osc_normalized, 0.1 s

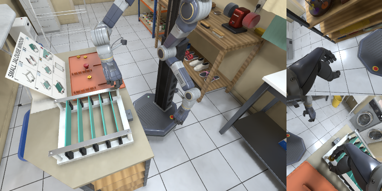R 435 61 1006, -3 -32 -95, 12 94 -32, 27, tips 15 26 125, 23 68 125, 6 68 125, -10 40 64, -22 40 57. L 151 349 706, -42 0 -91, -91 0 42, 38, tips 15 -20 124, 21 -73 125, 4 -74 125, -12 -74 122, -28 -76 110. Base. Camera 693 568 1547, -43 -48 -77, -75 66 1

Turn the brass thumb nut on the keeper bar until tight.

[0.018, -0.006, 0.002, -0.102, -0.020, 0.298, 0.43, 0.000, 0.000, 0.000, 0.000, 0.000, 0.000, 0.000, 0.000, 0.000, 0.000, 0.000, 0.009, 0.000, 0.000, 0.000, 0.000, 0.000, 0.000, 0.000, 0.000, 0.000, 0.20, 0.000, 0.000, 0.000, 0.000, 0.000, 0.000, 0.000, 0.000, 0.000, 0.000, 0.000, 0.000, 0.000, 0.000, 0.000, 0.000, 0.000, 0.000]
